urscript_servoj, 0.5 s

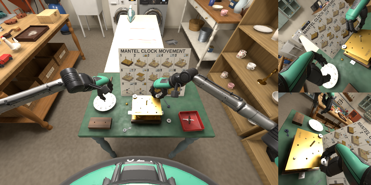R joints 35 41 -51 96 66 -55 -25, 464 -104 968, 0 0 -100, 49 87 0, 17, tips 14 30 124, 24 61 125, 6 62 125, -9 41 57, -21 41 52. L joints 42 62 -62 123 39 -59 44, 427 162 1032, 1 0 -100, -94 33 -1, 34, tips 15 -22 125, 23 -71 126, 6 -71 125, -10 -40 66, -22 -39 59. Torso joints 436. Base. Head 0 52. Camera 76 0 1489, 62 0 -78, 0 -100 0
servoj([0.6132, 0.7237, -0.8918, 1.6746, 1.1579, -0.9680, -0.4280]) # right
rq_move(210) # right
set_thumb([0.014, 0.030, 0.124]) # right
set_index([0.024, 0.061, 0.125]) # right
set_middle([0.006, 0.062, 0.125]) # right
set_ring([-0.009, 0.041, 0.057]) # right
set_little([-0.021, 0.041, 0.052]) # right
servoj([0.7334, 1.0855, -1.0877, 2.1463, 0.6763, -1.0278, 0.7652]) # left
rq_move(164) # left
set_thumb([0.015, -0.022, 0.125]) # left
set_index([0.023, -0.071, 0.126]) # left
set_middle([0.006, -0.071, 0.125]) # left
set_ring([-0.010, -0.040, 0.066]) # left
set_little([-0.022, -0.039, 0.059]) # left
set_torso([0.436])
set_base([0.000, 0.000, 0.0000])
set_head([0.0015, 0.8993])

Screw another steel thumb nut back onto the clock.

servoj([0.3662, 0.5212, -0.7607, 1.8856, 0.1579, -1.3144, 0.8504]) # right
rq_move(250) # right
set_thumb([0.017, 0.045, 0.120]) # right
set_index([0.023, 0.054, 0.123]) # right
set_middle([0.006, 0.055, 0.122]) # right
set_ring([-0.010, 0.044, 0.055]) # right
set_little([-0.021, 0.041, 0.051]) # right
set_little([-0.021, -0.039, 0.059]) # left
set_base([0.000, 0.000, -0.0005])
set_head([0.0004, 0.8982])
